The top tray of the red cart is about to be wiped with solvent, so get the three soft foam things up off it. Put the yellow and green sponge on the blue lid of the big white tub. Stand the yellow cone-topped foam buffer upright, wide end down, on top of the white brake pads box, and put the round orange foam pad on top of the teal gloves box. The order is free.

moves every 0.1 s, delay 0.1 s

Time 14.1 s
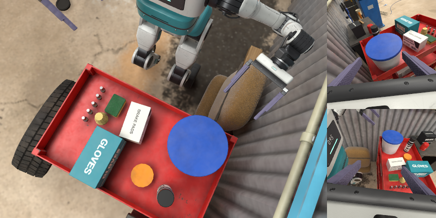C577 R440676370563561453441499419128e377694444 L567707302442552438432511573128e628725392

hold
Le497505496
Le492513489
Le489517484
Le487517482
Le486516481
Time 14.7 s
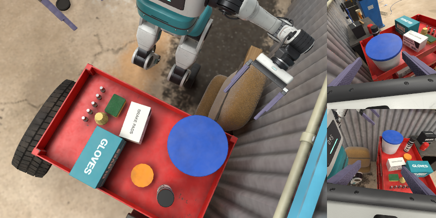C577 R440676370563561453441499419128e377694444 L567707302442552438432511573128e625729388

Le486515481
Le485515480
Le484514480
Le488509485
hold
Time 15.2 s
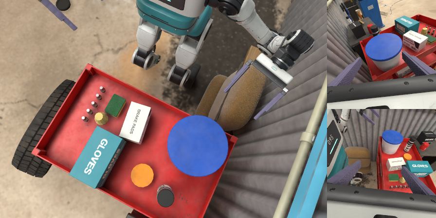C577 R440676370563561452441499419128e377694444 L567707302442552438432511573128e617738378

hold
L489503493
L477505484
L467507477
L460508472
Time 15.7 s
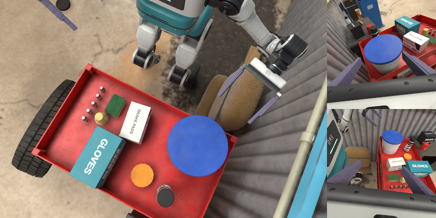C577 R440676370563561453441499419128e377694444 L561708297442552438432511573128e616738375

L457509470
L456509470
L455509470
L455509470e499477468
L458509472501498500500e496475465
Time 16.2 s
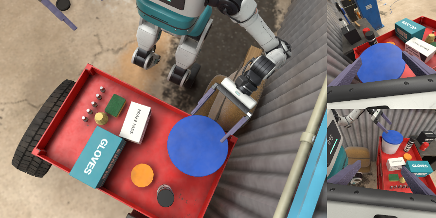C577 R440676370563561452441499420128e377694444 L536714281442553438432511573128e619728363

L462508474503497499500e490477462
L465509476505495499500e474492460
L466509477506493499500e460507461
L465509477507493498500
L462510475508492497500
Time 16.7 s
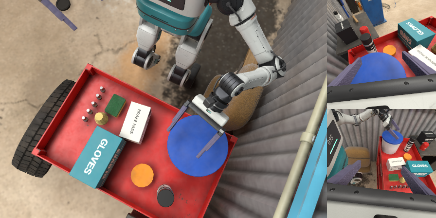C577 R440676370563561452441499420128e377694443 L516719268450560438426507567128e607721342

L458512474509491497500
L455514474509491496500
L456516474510491496500
L459521476510491496500
L463529477509490496500
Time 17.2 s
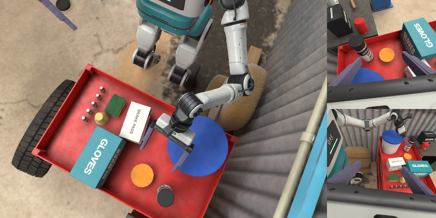C577 R440676370563561452441499420128e377694443 L493727254465575444416502555128e574719325

L468537480509490497500
L474544483509491497500
L483549486508492497500e472492499
L490550490507492497500e478493500
L496544493505494498500
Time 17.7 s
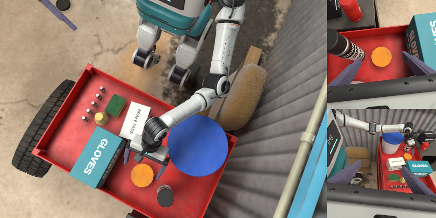C577 R440676370563561452441499419128e377694444 L479750245480586453408500540128e550714322

L498534496
L500519498501499500500
L500507499
hold
hold
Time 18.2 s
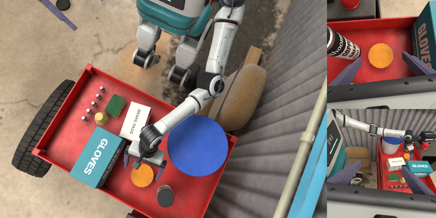C577 R440676370563561452441499419128e377694444 L478762244483588456407500536128e545715323

L499512497499500501496
L499524493499499501500e499502501
L499530492e494501501
L498527491
L498522494500499500500
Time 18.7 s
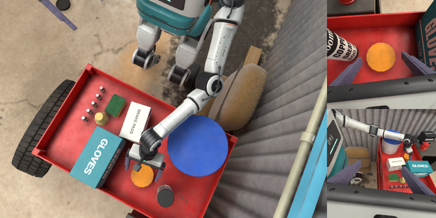C577 R440676370563561452441499419128e377694444 L478772241483588455406500535124e543715324

L499515496499499500460
L499508498499500500460
L499505500500500500478
L500502500
hold
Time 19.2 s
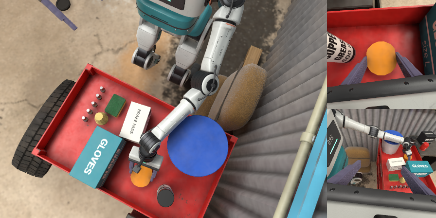C577 R440676371563561452441499419128e377694444 L477778239483587454406500535086e539716325

hold
hold
hold
hold
L499494504
L498485509
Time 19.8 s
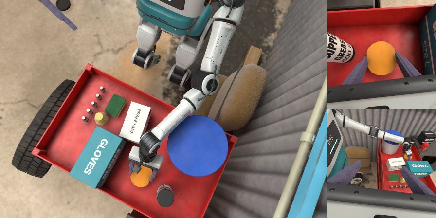C577 R440676370563561453441499419128e377694444 L477778239483588455406500534083e539716325

L496474514
L496468518
L496469517
L496475514
L497485508501500500500
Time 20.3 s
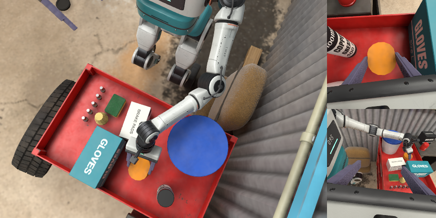C577 R440676370563561453441499419128e377694444 L475763248483587454406500534083e546716323

hold
L500499500
hold
hold
hold
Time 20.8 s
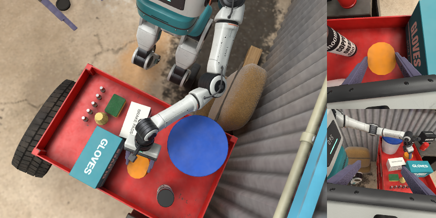C577 R440676370563561453441499419128e377694444 L475761249483588455406500534083e546715323

L499488500500501500500
L497475501500503500500
L489464504500506500500
L479462507500509500500
L466467511500511500500
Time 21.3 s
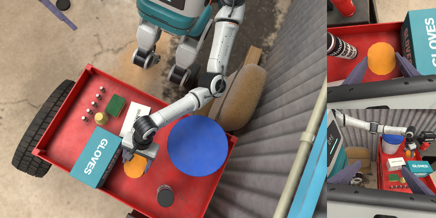C577 R440676370563561453441499419128e377694444 L473751250481588456408500539083e545710322

L458477514500511500500
L453486515500511500500
L452493516500511500500
L457498515500510500500
L462501513499508500500
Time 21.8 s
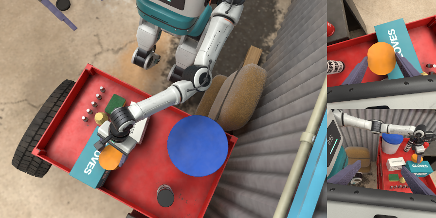C577 R440676370563561453441499419128e377694443 L448740259472588462419500559083e529700324

L469506510499505500500
L476509508500503501500
L487511504500501501500
L495510501499500500540
L498507500500500500540
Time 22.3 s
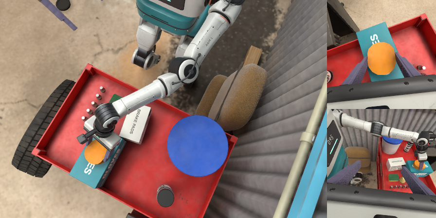C577 R440676370563561453441499419128e377694443 L436744263469588464424500564083e517696330

L499504500500500500540
L500503500500500500540
L501502500500500500540
L501500500500500501522
L500500500
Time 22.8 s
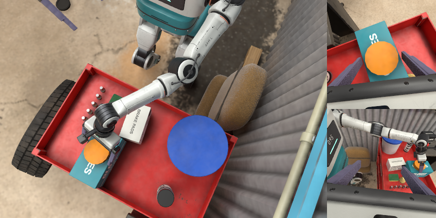C577 R440676370563561453441499419128e377694444 L435746263469588463424500565128e517697330

hold
hold
hold
hold
L501493502
L503486504
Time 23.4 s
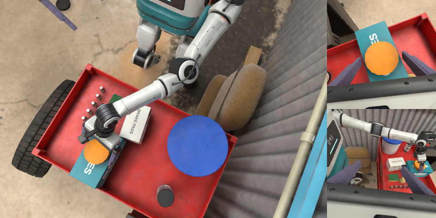C577 R440676370563561453441499419128e377694444 L435746263469587463424500564128e518698330

L504485508
L504487512500500499463e507505497
L505492521501499499500e510512497
L507496531501498499500
L508504541501496499500
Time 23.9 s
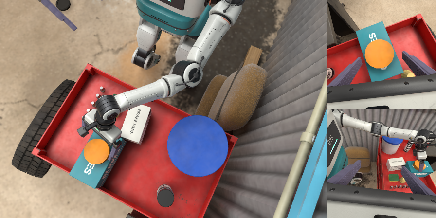C577 R440676370563561453441499419128e377694443 L437739270469588463423500564128e522700328

L508511547502494499500
L508516549503493499500
L508519549503494498500e508513501
L507521549503494498500e508503498
L507522549503493498500e506498497
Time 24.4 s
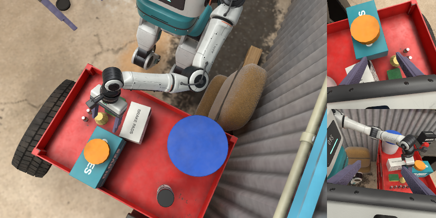C577 R440676370563561453441499419128e377694443 L442744294474589462417500556091e529711327

L507523549503494498500e502498498
L507523545503494498500e499502501
L506523535e497507504
L503521525501498499500e499506503
L502513513501499499500e499501501
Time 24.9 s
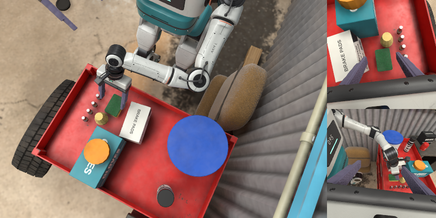C577 R440676370563561453441499419128e377694444 L446756318480590462412500547091e531713327

hold
hold
hold
L499509498
L498519496
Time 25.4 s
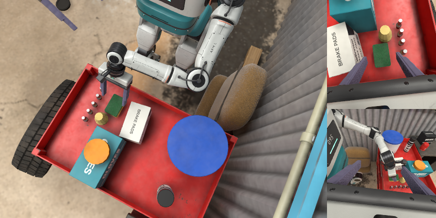C577 R440676370563561453441499419128e377694444 L447760321481591463411501546091e531713327

L498526494
L498528494500500501500
L498526495
L498522496
L498517497
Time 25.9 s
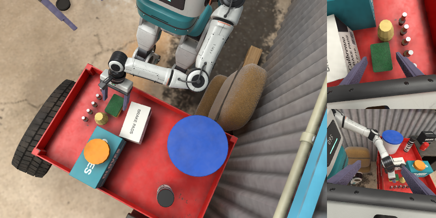C577 R440676370563561453441499419128e377694444 L446771319481591463411500546091e532718329

L499512498500500500463
L499506499
L500503499
L500501500
hold
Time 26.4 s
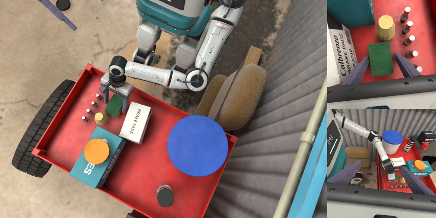C577 R440676370563561453441499419128e377694444 L445778318481591463411500546084e532720330

hold
hold
hold
L502491502
L505482504
L509472506
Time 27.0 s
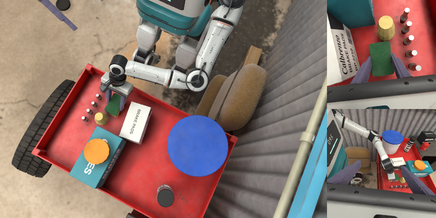C577 R440676370563561453441499419128e377694444 L445776318481591463411500546056e532720330

L511467508
L510467508
L508473507
L504484504
hold
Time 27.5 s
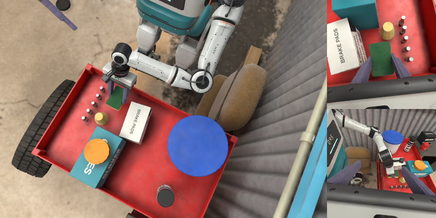C577 R440676370563561453441499419128e377694444 L450760322480591463411500546056e534714326

hold
hold
L501487499
L503473498500499500500e499477492
L511464493e507468487
L520462487500498500500e518466485
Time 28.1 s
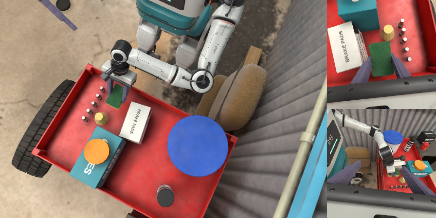C577 R440676370563561453441499419128e377694444 L451754322481591463411500546056e534709325

L530466481500497500500e527470486
L537472477500497499500e536471487
L541479475500497499500e541479490
L543484474e543489494
L544488473501498500500e543495498
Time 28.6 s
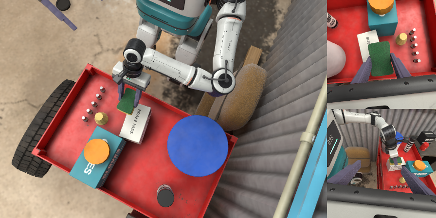C577 R440676370563561452441499419128e377694444 L468737311483591461409500541056e550694317

L544489472501497500500e544496500
Re500502498 L544490473500497499500e541495503
L544490473500497499500
L543488473500497500500
L544490473500497499500
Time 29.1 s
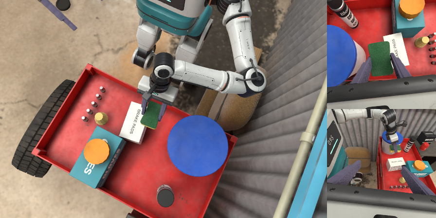C577 R440676370563561453441499419128e377694443 L489731297484591461407500538056e574691317

L544489472500497499500
L544489472500497500500
L544491473499497500500
L543494474499497499500
L540497475500497499500
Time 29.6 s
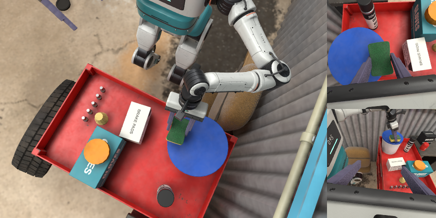C577 R440676370563561452441499419128e377695443 L516725280486591460405500532056e594689323

L535502478
L527509484500499500500
L518514489
L510515494
L504513498500500500538
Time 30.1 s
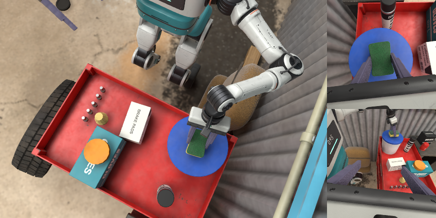C577 R440676370563561452441499419128e377695443 L532727269488591460405500530056e604690329

L500507499
L500504500
hold
L500500500
hold
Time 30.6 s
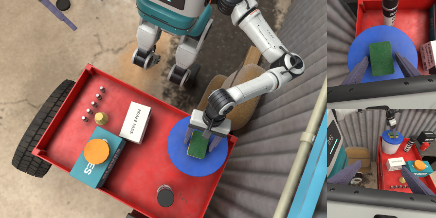C577 R440676370563561453441499419128e377695443 L533732268488591460405500530094e605691330

hold
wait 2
R499508492 L500490503
R497518482501502501460 L501479507
R495526473503505502460 L503471514
R494532467504508503460 L505468523
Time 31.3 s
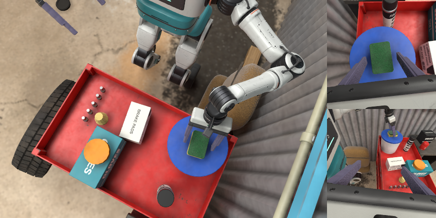C577 R440680367562562452440499420128e377696442 L533727270487591460405500530094e605690330

R493535465505511503460 L507469531
R492537465506513504500 L508473537e510488509
R493538464507514504500 L508478538
R493538464507514505500 L507484535
R493538465507514505500 L505490528
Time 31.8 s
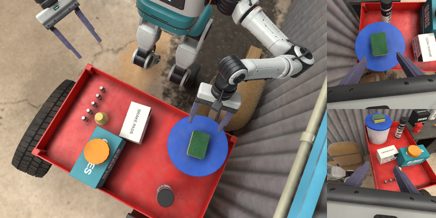C577 R436699348549571449425503434078e379700435 L537711287487591459405500530094e610684334

R493538466507514505500 L504493521
R494539467506513505500 L503496512
R494539468506513504500
R495540469507514504500
R495541469507514505500
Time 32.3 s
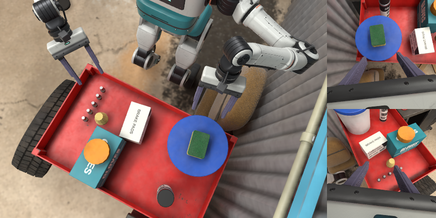C577 R432719331532580449412504452078e383703422 L540707296488591460405500530094e612683336

R496541470506514505500
R497542471506514505500
R497541472506512504500
R498539474505510504500
R499533478502507503500
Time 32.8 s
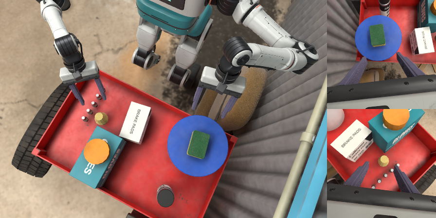C577 R430744313512589456403502478078e392708408 L539708296488591460405500530094e612683335

R500525483500504501500
R500514491
hold
hold
R500499500500500500500
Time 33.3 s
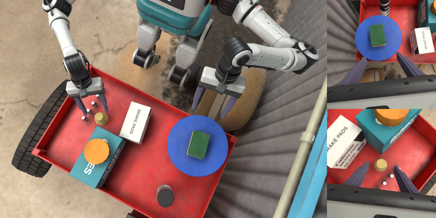C577 R429755306507590458401500485078e397711402 L539708296488591460405500530094e612683335

hold
R500501499
R501510497
R501521495
R501530493
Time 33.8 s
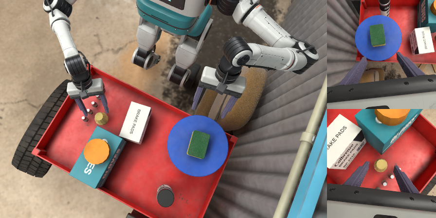C577 R430758305507590458401500485078e397711402 L539708296488591460405500530094e612683336

R501534492
R502531493
R501526495
R500519496
R500514497500500501468
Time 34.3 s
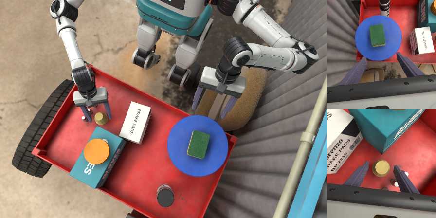C577 R430774302507590458401500485078e401718401 L539708296488591460405500530094e612683335

R501508498
R500503499500500500500
R500500500
hold
hold
